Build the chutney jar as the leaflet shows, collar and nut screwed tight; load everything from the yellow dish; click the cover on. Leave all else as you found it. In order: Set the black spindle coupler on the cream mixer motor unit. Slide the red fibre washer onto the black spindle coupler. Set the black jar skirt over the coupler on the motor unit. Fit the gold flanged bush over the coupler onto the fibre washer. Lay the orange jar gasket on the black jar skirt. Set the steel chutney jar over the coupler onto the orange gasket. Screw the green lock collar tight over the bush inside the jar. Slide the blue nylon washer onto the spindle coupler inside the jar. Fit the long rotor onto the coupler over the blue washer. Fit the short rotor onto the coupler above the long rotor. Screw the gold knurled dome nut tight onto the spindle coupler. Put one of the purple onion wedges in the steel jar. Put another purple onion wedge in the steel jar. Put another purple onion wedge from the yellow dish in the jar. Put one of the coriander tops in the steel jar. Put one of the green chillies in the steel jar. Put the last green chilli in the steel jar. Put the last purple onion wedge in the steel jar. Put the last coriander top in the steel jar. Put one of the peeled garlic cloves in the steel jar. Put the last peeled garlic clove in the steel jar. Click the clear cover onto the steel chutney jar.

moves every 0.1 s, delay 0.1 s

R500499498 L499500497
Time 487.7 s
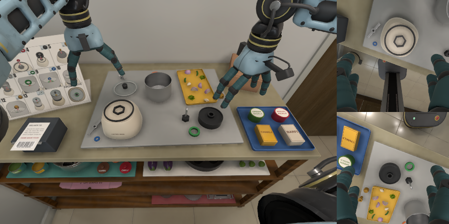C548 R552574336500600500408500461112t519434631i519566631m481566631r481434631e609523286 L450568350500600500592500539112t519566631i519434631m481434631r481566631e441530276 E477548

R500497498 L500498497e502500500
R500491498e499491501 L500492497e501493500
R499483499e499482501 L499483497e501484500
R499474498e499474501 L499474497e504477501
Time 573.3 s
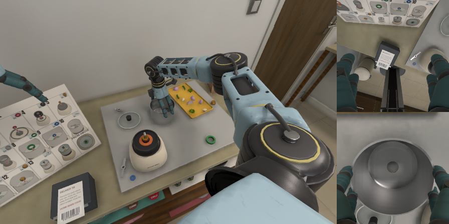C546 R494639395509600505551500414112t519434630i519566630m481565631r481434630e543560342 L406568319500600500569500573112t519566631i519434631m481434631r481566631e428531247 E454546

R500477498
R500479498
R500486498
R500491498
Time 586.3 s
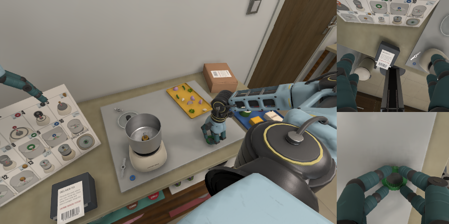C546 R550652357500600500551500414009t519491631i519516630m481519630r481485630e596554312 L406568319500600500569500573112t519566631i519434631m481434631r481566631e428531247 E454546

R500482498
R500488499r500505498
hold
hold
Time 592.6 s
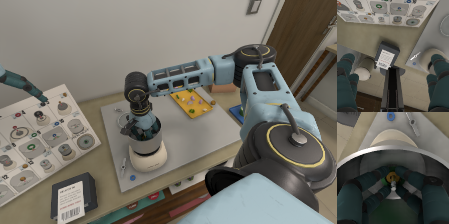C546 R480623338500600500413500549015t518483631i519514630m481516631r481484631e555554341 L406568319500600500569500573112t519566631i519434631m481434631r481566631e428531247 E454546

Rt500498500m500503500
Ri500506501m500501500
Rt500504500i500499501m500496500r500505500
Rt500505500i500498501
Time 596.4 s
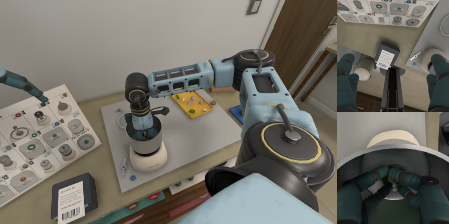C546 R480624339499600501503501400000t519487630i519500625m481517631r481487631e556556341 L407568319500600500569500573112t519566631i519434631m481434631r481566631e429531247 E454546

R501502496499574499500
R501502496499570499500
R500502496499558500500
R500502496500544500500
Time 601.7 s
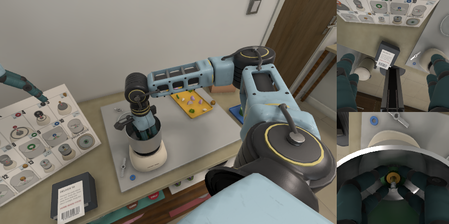C546 R480624339500600500457500590015t519485631i519516631m481515631r481485631e555555342 L406568319500600500569500573112t519566631i519434631m481434631r481566631e429531248 E454546

R500502499500578500500
R500502499500579500500
R500502499500579500500
R501502500500579500500
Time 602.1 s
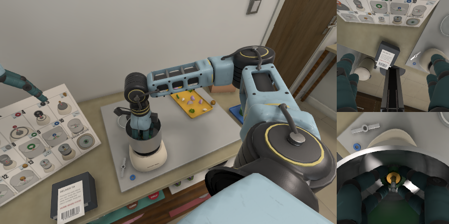C546 R480624339500600500537500593015t519485631i519516631m481515631r481485631e555555342 L406568319500600500569500573112t519566631i519434631m481434631r481566631e429531248 E454546

R501502500500579500500e500501500
R501502500500579500500
R501502500500579500500
R501502500500579500500
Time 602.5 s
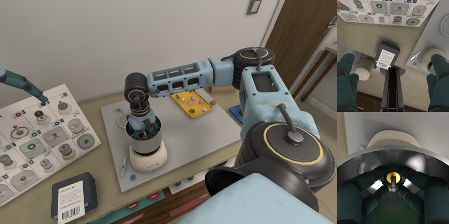C546 R480624339500600500594500535015t519485631i519516631m481515631r481485631e555556342 L406568319500600500569500573112t519566631i519434631m481434631r481566631e429531248 E454546

R501502500500579500500
R501502500500579500500e499501500
R501502500500579500500
R501502499500579500500
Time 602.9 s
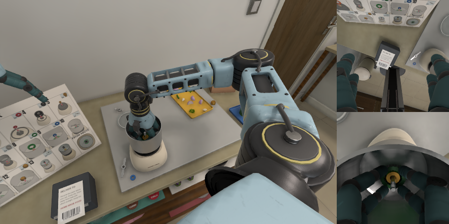C546 R480624339500600500589500454015t519485631i519516631m481515631r481485631e555557342 L406568319500600500569500573112t519566631i519434631m481434631r481566631e428531248 E454546

R502502499500579500500
R502502499500579500500
R502502499500579500500e500501500
R502502499500579500500
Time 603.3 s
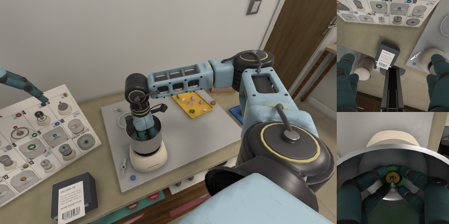C546 R480624339500600500526500403015t519485631i519516631m481515631r481485631e556558341 L406568319500600500569500573112t519566631i519434631m481434631r481566631e428531247 E454546

R502502499500578500500
R502502499500576500500
R502502499500572500500
R501502498500560500500e497499501
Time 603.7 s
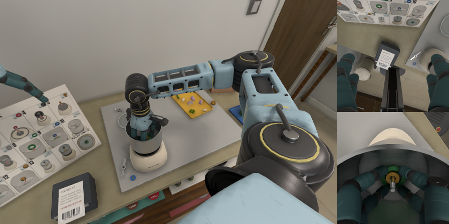C546 R480625339500600500448500415015t519485631i519516631m481515631r481485631e556558341 L406568319500600500569500573112t519566631i519434631m481434631r481566631e428531247 E454546

R501502498500546500500
R501502498500529500500
R501502498500516500500
hold
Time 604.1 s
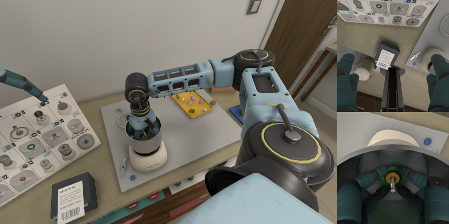C546 R480624339499600500419500441015t519485631i519516631m481516631r481485631e556557341 L406568319500600500569500572112t519566631i519434631m481434631r481566631e429531248 E454546

hold
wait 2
R501499498
R501497498500499499500t499510496i500485494m500486494r500514494
R501496498500491499500t499502499i500495498m500496498r500504498
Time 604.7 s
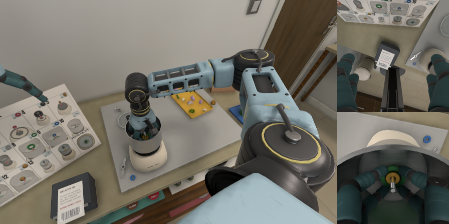C546 R480624339500600500418500443015t519485631i519516631m481516631r481485631e556557341 L406568319500600500569500573112t519566631i519434631m481434631r481566631e429531248 E454546

R501496498500480500500t499497500i500501500m500502500r500497500
R500496498500462500500t499496500i500503500m500503500r500496500
R500497498501446500500t500496500m500504500r500495500
R500499498501434500500t500498500i500502500m500502500r500497500
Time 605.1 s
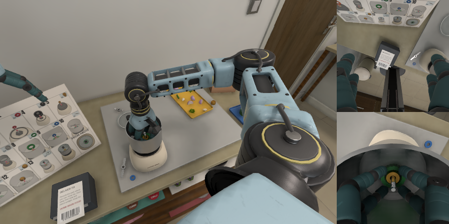C546 R480623338500600500435500424019t518482631i519518631m481517631r481483631e556557341 L406568319500600500569500573112t519566631i519434631m481434631r481566631e428531247 E454546

R500500499500428500500r500499500
R500500499500425500500
R500499499500424500500e497496501
R500499498501423500500
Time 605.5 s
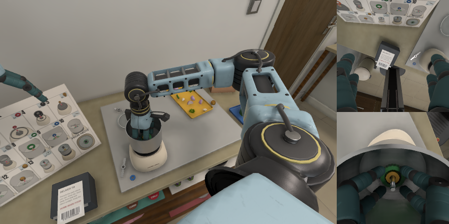C546 R480623339500600500505500400022t519481631i519519631m481519631r481481631e556557341 L406568319500600500569500573112t519566631i519434631m481434631r481566631e429531247 E454546

R500499498501423500500
R500499498500423500500
R500499499500423500500
R500500499500423500500
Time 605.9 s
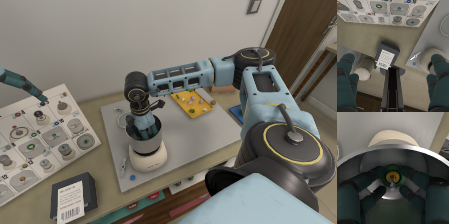C546 R480623339500600500577500437022t519481631i519519631m481519631r481481631e555556341 L406567319500600500569500573112t519566631i519434631m481434631r481566631e429531248 E454546

R501500499500423500500
R500499498501423500500e498496501
R500499498501422500500 Le499500500
R500499498500422500500
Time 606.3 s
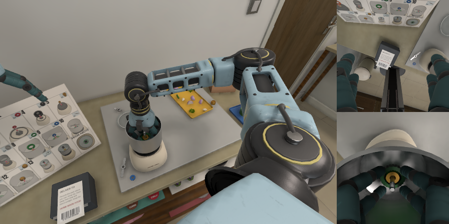C546 R480623339500600500599500514022t519481631i519519631m481519631r481481631e555555341 L406567319500600500569500573112t519566631i519434631m481434631r481566631e429531248 E454546

R500499499500423500500
R501499499500423500500
R500499499500423500500
R501499498500423500500
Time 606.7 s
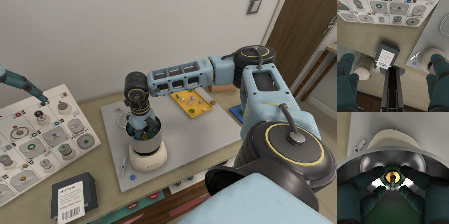C546 R480623339500600500556500583022t519481631i519519631m481519631r481481631e555555341 L406568319500600500569500573112t519566631i519434631m481434631r481566631e428531247 E454546

R500500498500423500500
R500500498500423500500
R500499499501423500500
R500499499501425500500
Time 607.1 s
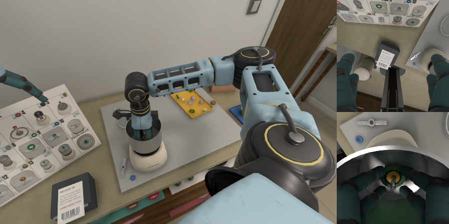C546 R480623338500600500476500597022t519481631i519519631m481519631r481481631e555555341 L406568319500600500569500573112t519566631i519434631m481434631r481566631e428531247 E454546

R500499499500429500500e497496501
R500502498500441500500
R500504498500455500500t500504500i500495500m500496500r500505500
R500505498500472500500
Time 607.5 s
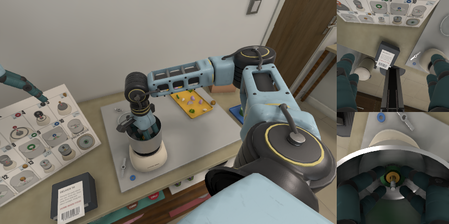C546 R480624339500600500417500557021t519481631i519519631m481519631r481481631e555555341 L406568319500600500569500573112t519566631i519434631m481434631r481566631e428531247 E454546

Rt500502500i500498500m500498500r500502500
Rt500505498i500492497m500492497r500509497
Rt500512495i500482492m500482492r500519492
Rt500516493i500476488m500475488r500525488
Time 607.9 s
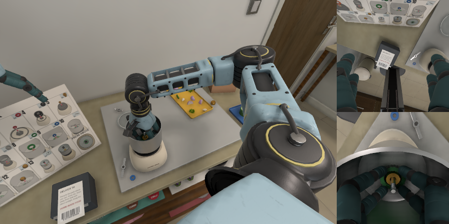C546 R480624339500600500409500541015t519484631i519515631m481516631r481485631e555555342 L406568319500600500569500573112t519566631i519434631m481434631r481566631e428531248 E454546

R500501499500502500500m500476488
R500504499500510500500
R500506499500522500500t499514494i500477489m500476489r500524488
R501506499500540500500
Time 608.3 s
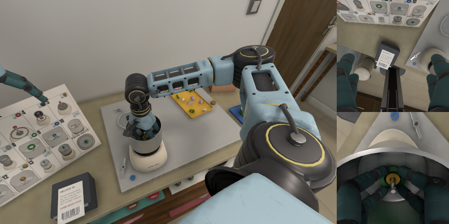C546 R480624339500600500410500545013t520486630i519515630m481516631r481485631e555555342 L406568319500600500569500573112t519566631i519434631m481434631r481566631e428531248 E454546

R501506499500555500500
R500507499500567500500
R500507499499574500500
R501507499499577500500
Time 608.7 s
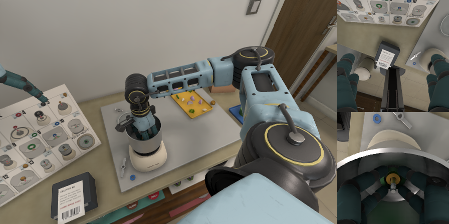C546 R480625339500600501448499586013t520486630i519515631m481516631r481485631e555556342 L406568319500600500569500573112t519566631i519434631m481434631r481566631e428531248 E454546

R501507499499578500500e500503500
R501508499500579500500e500502500
R501509499500579500500e499503500
R501510499500579500500e500504500
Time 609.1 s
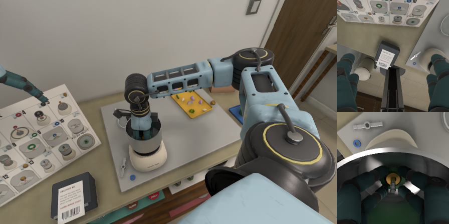C546 R480625339500600501528499596013t520486630i519515631m481516631r481485631e555556342 L406568319500600500569500573112t519566631i519434631m481434631r481566631e428531248 E454546

R501510499500579501500e499503500
R500510499499579501500
R500509499499579501500
R500509499499578500500
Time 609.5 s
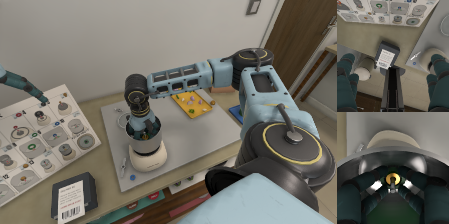C546 R479625339500600501590500544013t520486630i519515630m481516631r481485631e555557342 L406568319500600500569500573112t519566631i519434631m481434631r481566631e428531248 E454546

R500509499500578500500
R500509499500579500500
R500509499500579500500e500503500
R500509499500579501500e500502500
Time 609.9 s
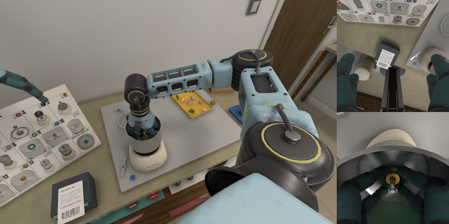C546 R479625339500600500593500464013t520486630i519515630m481516631r481485631e554557342 L406568319500600500569500573112t519566631i519434631m481434631r481566631e428531248 E454546

R500509499500580501500
R501509499500581500500
R501509499499581500500
R501509499499581500500
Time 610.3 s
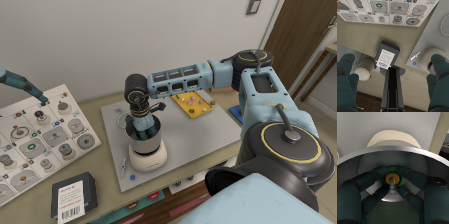C546 R479625339500600501537501407013t520486630i519515630m481515631r481485631e555558342 L406568319500600500569500573112t519566631i519434631m481434631r481566631e428531249 E454546

R501509499500580500500
R501509500500579500500e499502500
R501509499500574500500
R501509500499563500500
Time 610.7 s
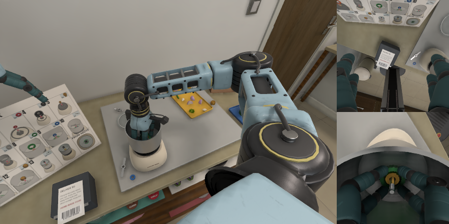C546 R479625339500600501457501410013t520486630i519515630m481515631r481485631e555558342 L406568319500600500569500573112t519566631i519434631m481434631r481566631e428531248 E454546

R501509500499548500500
R501509500500532500500
R501509499500518500500
Ri500476488m500476488r500525488
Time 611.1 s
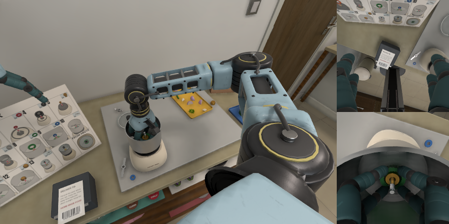C546 R479625339500600501421500439013t520486630i519515630m481515631r481485631e555559342 L406568319500600500569500573112t519566631i519434631m481434631r481566631e428531248 E454546

hold
hold
hold
R502502499
R502495499t499510496i500482492m500482492r500519492
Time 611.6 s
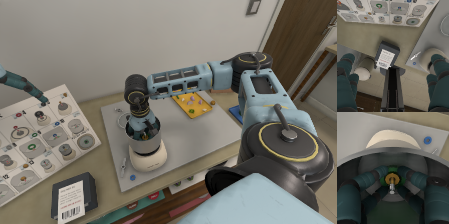C546 R479625339500600501419500441013t520486630i519515630m481515631r481485631e555559342 L406568319500600500569500573112t519566631i519434631m481434631r481566631e428531248 E454546

R501491499t499502500i500494498m500494498r500507498
R501489499t499496501i500503500m500502500r500498500
R501489498t499495501i500504501m500504500r500497500
Ri500505501m500504501r500496501
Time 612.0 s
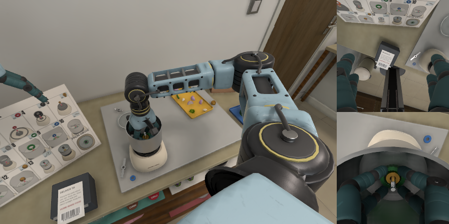C546 R480623338500600500417500443017t519483631i519516630m481516631r481484631e556558340 L406568319500600500569500573112t519566631i519434631m481434631r481566631e428531247 E454546

Ri500503501r500497501
Ri500501500r500499500
hold
hold
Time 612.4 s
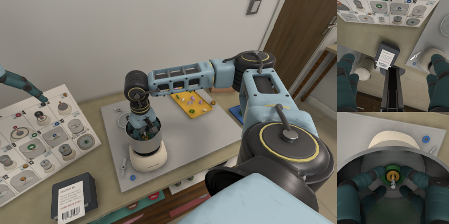C546 R480622339500600500417500444022t519481631i519519631m481519631r481481631e556558341 L406568319500600500569500573112t519566631i519434631m481434631r481566631e428531247 E454546

R500492498
R500483498
R500469498
R500459498
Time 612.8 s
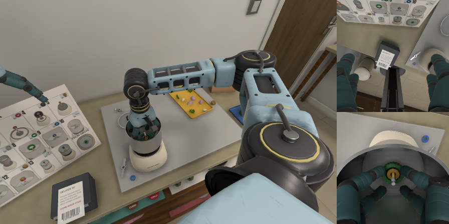C546 R480618339500600500417500444021t519481631i519519631m481519632r481481631e556557341 L406568319500600500569500573112t519566631i519434631m481434631r481566631e428531247 E454546

R500454498
R500454498t500501500
R500462498
R501472498
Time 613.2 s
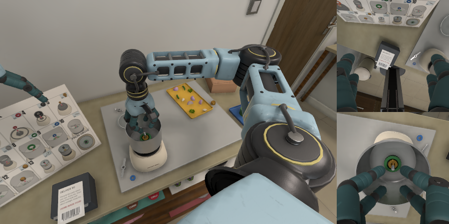C546 R480604338500600500417500444021t519482631i519519631m481519632r481481631e556553341 L406568319500600500569500573112t519566631i519434631m481434631r481566631e428531247 E454546

R500483498
R500491499
R500496499
hold
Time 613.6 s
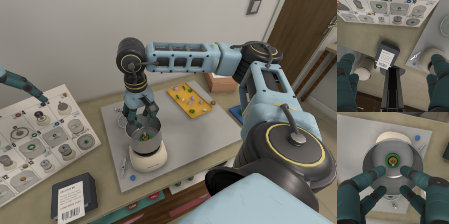C546 R480600339500600500417500444021t519482631i519519631m481519632r481481631e556552341 L406568319500600500569500573112t519566631i519434631m481434631r481566631e428531247 E454546

hold
B501499501
B505493511
B512483528
B520473545
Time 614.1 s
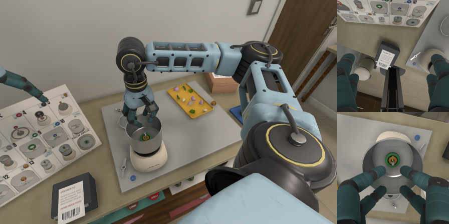C546 R480600339500600501417500444021t519482631i519519631m481519632r481481631e554552345 L406568319500600500569500573112t519566631i519434631m481434631r481566631e428531249 E454546

B524467552
B523468550
B517476539
B509488521
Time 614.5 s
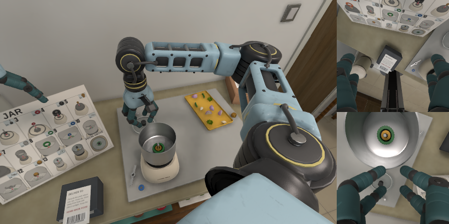C547 R480601338500600500417500444021t519482631i519519631m481519632r481481631e555552341 L406569319500600499569501573112t519566631i519434631m481434631r481566631e428531246 E454546

hold
hold
hold
hold
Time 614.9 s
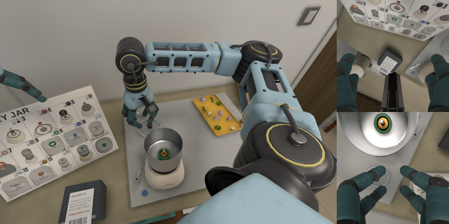C546 R480599338500600501417500444021t519482631i519519631m481519632r481481631e556552342 L406567319500600500569500573112t519566631i519434631m481434631r481566631e428530248 E454546

hold
hold
hold
hold
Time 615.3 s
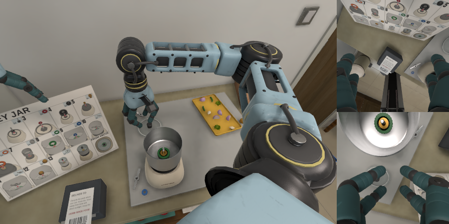C546 R480600338500600500417500444021t519482631i519519631m481519632r481481631e556552340 L406568319500600499569500573112t519566631i519434631m481434631r481566631e428531246 E454546

hold
hold
hold
hold
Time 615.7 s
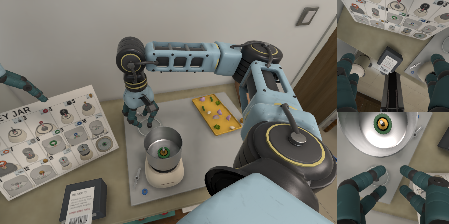C546 R480600339500600500417500444021t519482631i519519631m481519632r481481631e556552342 L406568319500600500569500573112t519566631i519434631m481434631r481566631e428531248 E454546

hold
R500495496500494500500t500498500i500502500m500502499r500498500
R500491493500486500500
R499492489500472500500t500498500m500501500
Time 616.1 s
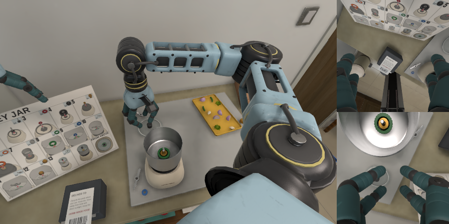C546 R480600338500600500419500442022t519481631i519519631m481520631r481481631e556552341 L406568319500600500569500573112t519566631i519434631m481434631r481566631e428531247 E454546

R499495486500459500500
R499499483500447500500
R499501481500439500500
R499501479500434500500
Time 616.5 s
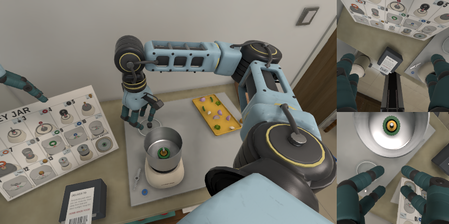C546 R480598335500600500451500413025t519480631i519520631m481521631r481480631e555552341 L406568319500600500569500573112t519566631i519434631m481434631r481566631e428531247 E454546

R499502478500432501500
R499502478500432501500e496499501
R499502478500432501500
R499502478500432501500
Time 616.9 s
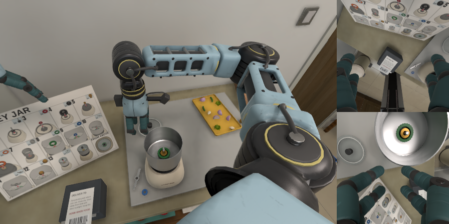C546 R479599328499600500522500402025t519480631i519520631m481520631r481480631e554553342 L406568319500600500569500572112t519566631i519434631m481434631r481566631e428531247 E454546

R499502478500432501500
R498502478500432501500
R498502479501431501500
R499502478501431501500
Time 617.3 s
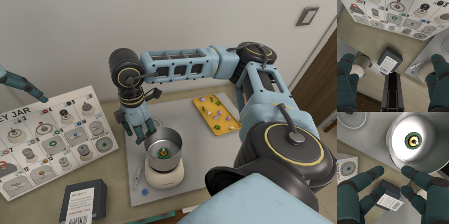C546 R479600322499600499582500442025t519480631i519520631m481520631r481480631e553553342 L406568319500600500569500572112t519566631i519434631m481434631r481566631e428531247 E454546

R499502478501432501500e492500502
R499502478500432501500
R499502478500432501500
R499502479501432501500
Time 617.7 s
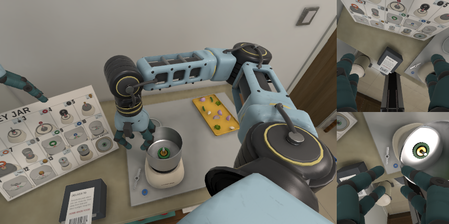C546 R478600316499600499599502513025t519480631i519520631m481520631r481480631e550553342 L406568319500600500569500573112t519566631i519434631m481434631r481566631e428531247 E454546

R499502478501432502500
R498502478501431502500
R499503478501431502500e490501501
R499506479501432501500
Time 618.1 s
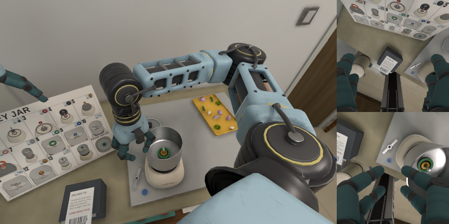C546 R478601309498600499564502576025t519480631i519520631m481520631r481480631e547554343 L406568319500600500569500573112t519566631i519434631m481434631r481566631e428531247 E454546

R499511479501433501500
R499522479500436501500
R499534480500439502500
R499548483500445502500
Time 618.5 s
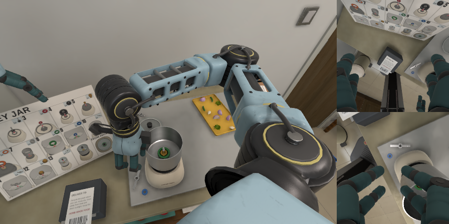C546 R478606303498600498498502600025t519480631i519520631m481520631r481480631e544557343 L406568319500600500569500573112t519566631i519434631m481434631r481566631e428531248 E454546

R499559484501451502500
R500566486501457502500e492524496
R500569487501461502500
R500565488501467502500
